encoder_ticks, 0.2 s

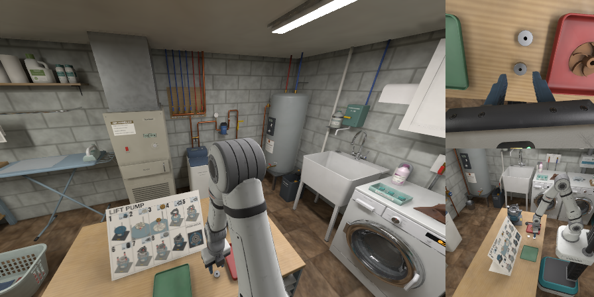R joints -4 23 141 0 15 -6, 390 24 64, 1 0 -100, 18 -98 0, 42. Torso joints 592. Base. Camera 13 121 780, 87 -29 -39, -32 -95 0
2000,2313,3654,2046,2220,1982,42,592,0,0,2048

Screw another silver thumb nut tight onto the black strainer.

2000,2333,3653,2047,2202,1950,42,592,0,0,2048
